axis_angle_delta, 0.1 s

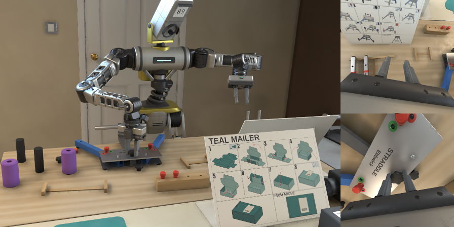R 495 -245 60, 0 0 -100, 64 77 0, 30. L 457 276 253, 57 -15 -81, -26 -97 -1, 36. Base. Camera 1925 -550 670, -91 30 -28, 30 95 4

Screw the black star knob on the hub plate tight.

right position: 0.0 0.0 0.0; rotation: 0.00 0.00 -1.00 29.0; gripper: 2.6
left position: 0.0 0.0 0.0
